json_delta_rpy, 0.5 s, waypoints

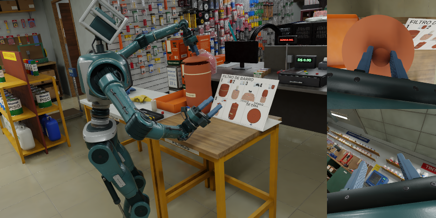R 501 -340 280, 76 -18 62, -64 -38 67, 66. L 635 356 421, 36 8 -93, 25 -97 1, 35. Base. Camera 112 -1410 643, 14 94 -31, 98 -18 -11

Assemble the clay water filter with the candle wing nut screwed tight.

{"right": {"position": {"x": -1.1, "y": 0.2, "z": 0.8}, "rotation": {"roll": 0.0, "pitch": -0.1, "yaw": 0.0}}, "left": {"position": {"x": 4.4, "y": 1.0, "z": -19.1}, "rotation": {"roll": 0.1, "pitch": -0.2, "yaw": 0.1}, "grip": 0.00}}
